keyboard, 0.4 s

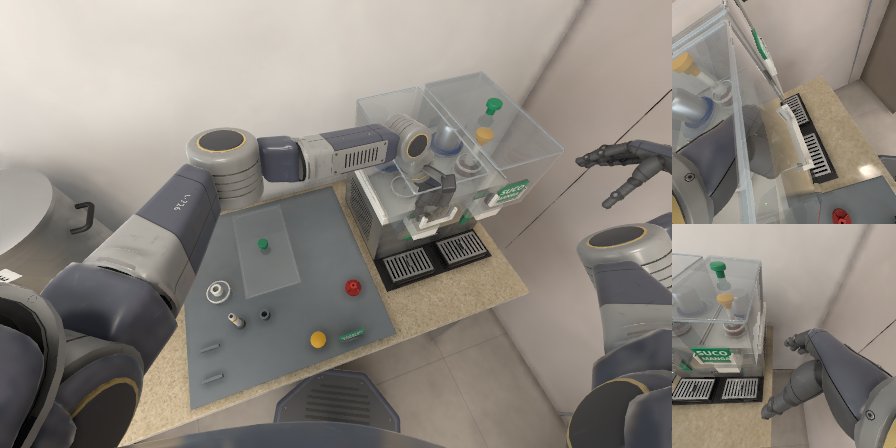R 544 464 404, -50 87 1, 2 0 100, 96, tips 15 -12 123, 21 106 124, 4 106 125, -13 107 122, -28 104 102. L 213 564 381, -8 96 -26, -90 -18 -40, 10, tips 9 -30 123, 19 -63 125, 7 -46 62, -10 -43 55, -22 -42 51. Base. Head 6 57. Camera 820, 0 84 54, 100 0 0

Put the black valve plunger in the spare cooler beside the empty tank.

L> f1 x10 thumb 0 7 3 index -1 -8 5
